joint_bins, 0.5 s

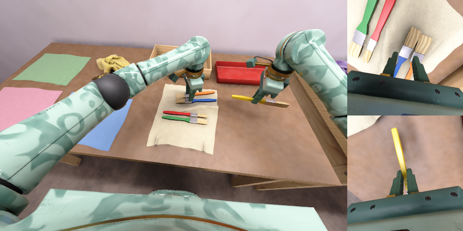R joints 62 46 -42 100 122 -143 -155, 514 -306 92, 1 -1 -100, 94 -34 1, 10. L joints 81 -6 -71 55 101 -118 23, 560 -45 48, -1 1 -100, 96 29 -1, 34. Torso joints 260. Base. Camera 168 3 481, 54 3 -84, 6 -100 0

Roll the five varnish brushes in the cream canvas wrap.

128 128 128 128 128 128 128 17 123 154 125 172 140 118 150 78 128 140 106 128
